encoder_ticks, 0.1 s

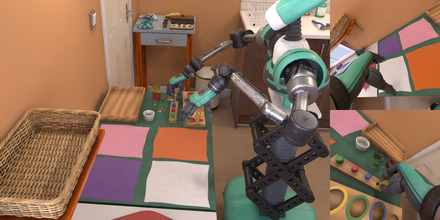R joints 67 54 -81 103 38 -58 61, 548 -200 846, 1 0 -100, 100 0 1, 8, tips 15 34 124, 23 53 124, 6 61 126, -10 43 56, -22 42 51. L joints 27 77 -11 135 55 -89 61, 426 305 1034, 0 0 -100, -95 -30 0, 96, tips 15 12 123, 21 -106 124, 4 -106 125, -13 -107 122, -28 -104 102. Torso joints 276. Base. Camera 437 1499 1782, 8 -85 -52, -99 -10 1
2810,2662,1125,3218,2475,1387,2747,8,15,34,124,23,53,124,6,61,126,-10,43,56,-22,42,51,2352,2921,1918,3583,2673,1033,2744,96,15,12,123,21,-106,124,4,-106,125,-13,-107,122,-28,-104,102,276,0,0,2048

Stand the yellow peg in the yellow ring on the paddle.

2817,2674,1130,3250,2483,1359,2748,0,15,53,117,22,49,122,5,46,118,-10,43,56,-22,42,51,2351,2921,1918,3583,2674,1034,2744,96,15,12,123,21,-106,124,4,-106,125,-13,-107,122,-28,-104,102,276,0,0,2048
